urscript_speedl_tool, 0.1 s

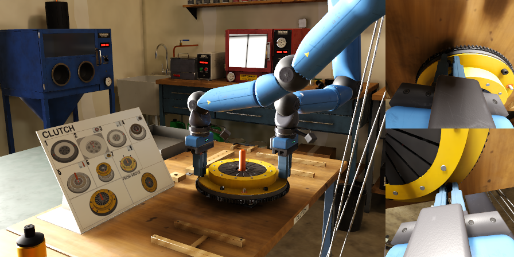R 287 443 1249, 0 100 0, 57 -1 82, 12. L 18 442 1275, 0 100 0, 57 0 82, 12. Base. Camera 1343, 0 23 97, 100 1 0

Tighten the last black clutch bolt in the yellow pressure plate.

speedl(in_tool([0.002, -0.007, -0.010, 0.06, -0.04, 0.37]), a=5) # right
rq_move(255) # right
speedl(in_tool([0.006, 0.005, 0.001, 0.00, -0.02, 0.36]), a=5) # left
rq_move(255) # left
set_base([0.000, 0.000, 0.00])
